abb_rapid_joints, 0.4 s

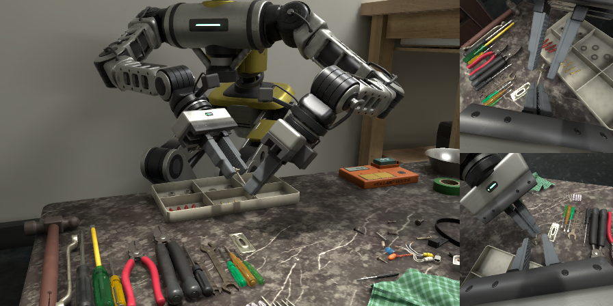R joints 68 -12 -81 56 -109 40 166, 499 263 519, 23 72 -65, 97 -25 7, 23. L joints 31 52 -23 86 86 -76 -86, 507 303 496, 29 -54 -79, -94 0 -34, 2. Torso joints 19. Camera 1112 553 739, -87 -42 -27, -44 90 0
T_ROB_R: MoveAbsJ [68.2,-11.6,-80.6,56.4,-108.6,40.4,165.8], vmax, fine, tool0;
T_ROB_R: g_MoveTo 23.3;
T_ROB_L: MoveAbsJ [31.2,52.0,-22.8,85.9,86.3,-76.3,-85.9], vmax, fine, tool0;
T_ROB_L: g_MoveTo 2.3;
Set_torso [18.6];

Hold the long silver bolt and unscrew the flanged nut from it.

T_ROB_R: MoveAbsJ [70.2,-11.3,-83.8,56.3,-105.3,38.6,135.1], vmax, fine, tool0;
T_ROB_R: g_MoveTo 4.1;
T_ROB_L: g_MoveTo 0.0;
